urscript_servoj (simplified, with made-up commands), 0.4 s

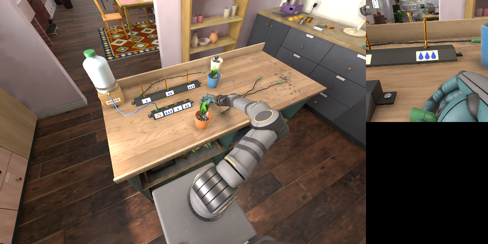R joints 79 68 49 81 23 33 -39, 540 -250 1, 28 69 -67, 93 -38 0, 4, tips 15 25 90, 16 46 91, 5 37 59. Torso joints 526. Base. Head -25 52. Camera 7 126 632, 56 -26 -79, -42 -91 0
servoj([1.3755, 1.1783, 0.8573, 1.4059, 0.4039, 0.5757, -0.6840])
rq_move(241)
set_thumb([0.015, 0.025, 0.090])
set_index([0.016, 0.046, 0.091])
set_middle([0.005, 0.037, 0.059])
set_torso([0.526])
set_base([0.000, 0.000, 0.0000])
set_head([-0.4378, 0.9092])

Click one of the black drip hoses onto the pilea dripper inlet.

servoj([1.3811, 1.1516, 0.8626, 1.4186, 0.4090, 0.5823, -0.6683])
rq_move(255)
set_thumb([0.018, 0.048, 0.077])
set_index([0.021, 0.026, 0.076])
set_middle([0.005, 0.037, 0.056])
